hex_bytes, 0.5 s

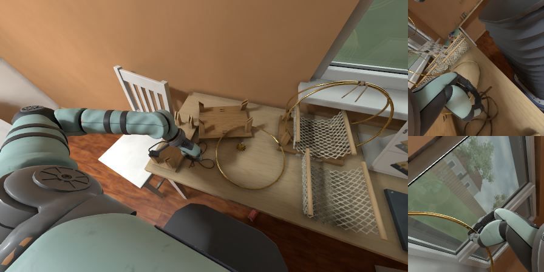R 551 -15 237, 46 78 42, 59 -62 51, 0, tips 12 38 103, 18 42 104, 4 39 104. L -68 504 235, -5 100 -1, -97 -4 22, 0, tips 15 -33 91, 16 -43 92, 5 -38 53. Base. Head 24 49. Camera 1353, -4 82 56, 100 5 0

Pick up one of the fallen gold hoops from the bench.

800800800800800800FFF80080080080080080080080080091E724A598DD7D7826FF8800800800800800800800800800800800800800800
